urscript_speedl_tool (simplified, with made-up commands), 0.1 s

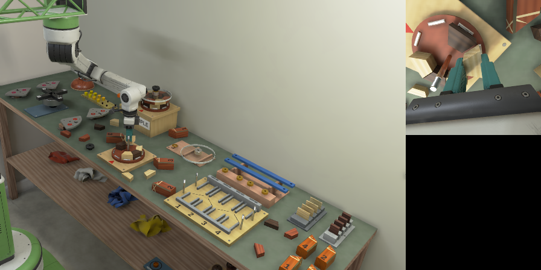R -265 1038 1830, 0 100 0, -6 0 100, 29. Base. Camera 1126, 5 48 88, 100 -10 0

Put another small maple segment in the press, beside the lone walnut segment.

speedl(in_tool([-0.001, -0.015, 0.076, 0.00, 0.00, 0.00]), a=5)
rq_move(201)
set_base([0.000, 0.000, 0.00])
